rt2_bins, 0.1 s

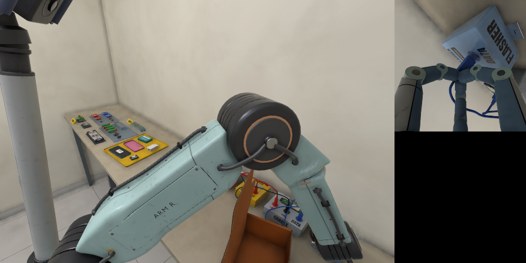R 581 -277 79, 79 5 -61, -24 94 -23, 1, tips 0 -10 133, 5 3 130, -8 6 133. Base. Camera -32 -291 629, 61 67 -43, 74 -67 1

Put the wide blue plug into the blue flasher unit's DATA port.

0 128 128 126 128 131 128 255 128 129 128 127 127 127 129 127 127 128 128 128
